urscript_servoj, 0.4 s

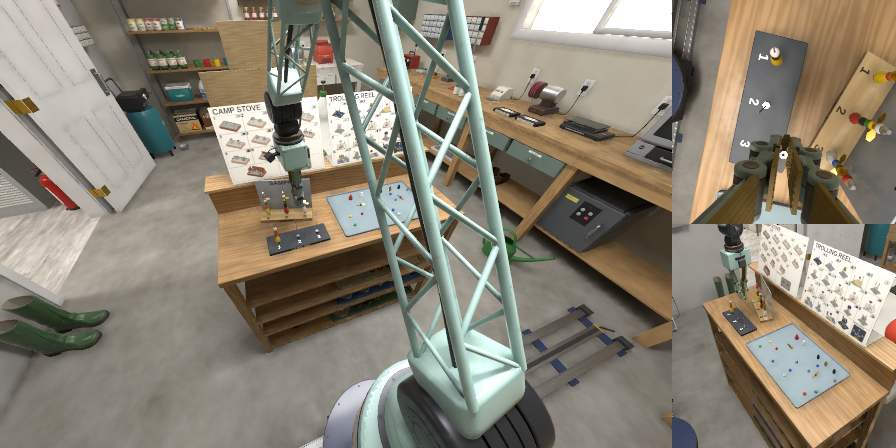R joints -7 33 106 -1 41 -88, 760 82 1038, 1 -1 -100, 100 9 1, 8. Torso joints 150. Camera 57 182 1582, 67 -25 -70, -34 -94 0
servoj([-0.1176, 0.5706, 1.8510, -0.0183, 0.7141, -1.5327])
rq_move(243)
set_torso([0.150])

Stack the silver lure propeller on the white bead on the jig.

servoj([-0.2374, 0.5598, 1.8800, -0.0001, 0.7005, -1.4219])
rq_move(246)
